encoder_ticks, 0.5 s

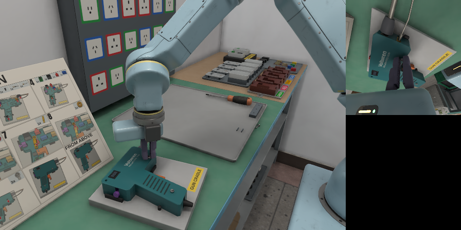R joints 7 38 41 110 -49 53 -100, 499 183 65, 0 0 -100, -64 -77 0, 7. Torso joints 411. Base. Camera 199 555 414, 48 -75 -46, -84 -55 1
2127,2481,2518,3301,1493,2646,909,7,411,0,0,2048

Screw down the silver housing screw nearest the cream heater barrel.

2012,2436,2354,3303,1650,2586,1535,0,411,0,0,2048
